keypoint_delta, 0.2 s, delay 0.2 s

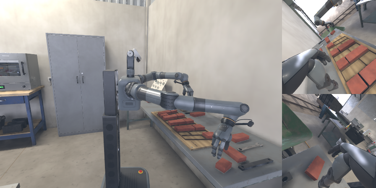R 418 444 660, -2 100 0, -80 -1 -60, 88, tips 17 -5 123, 28 99 125, 6 99 125, -13 40 67. L 420 334 1275, 0 100 0, -29 0 96, 67, tips 17 -5 124, 27 -89 125, 6 -88 125, -13 -40 67. Base. Camera 530, 0 22 98, 100 -1 0

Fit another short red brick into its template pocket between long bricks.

R500533492503500488499500509t500500500i500500500m500500500r500500501 L484480616491499504504500499t500500500i500500500m500500500r500500500 B500500500
